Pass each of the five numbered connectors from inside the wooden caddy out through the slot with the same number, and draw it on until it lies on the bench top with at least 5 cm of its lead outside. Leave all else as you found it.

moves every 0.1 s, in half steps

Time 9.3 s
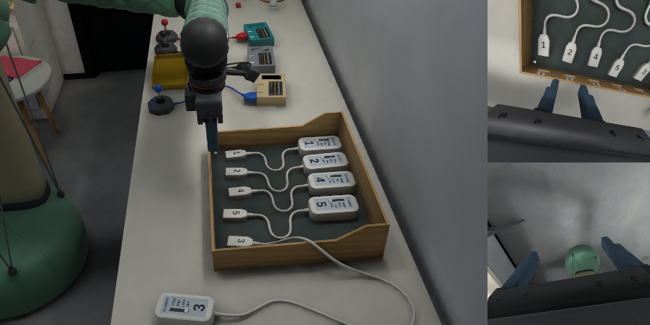C539 R295608366500600500400500492110e179568417 L480657452500600499506499400035e463628576

hold
hold
hold
L510502519504496500496
L525508541511494501500
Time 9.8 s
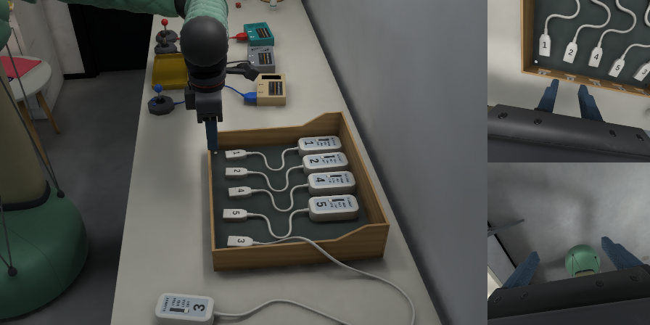C539 R295608366500600500400500492110e179568417 L481657454500600501507501400032e463629576

L542516564515492502500
L552522579520490502500
L550540575518490501500e494508519
L539552558512494500500e497498519
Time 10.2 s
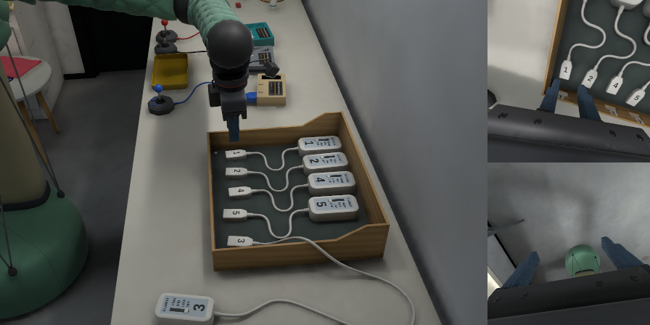C539 R295608366500600500400500492110e179568417 L491663468498599512514513402031e461634581

L525556534e501486514
L511546513503498499500e507470504
L503526504e509470496
L497508501500500500500
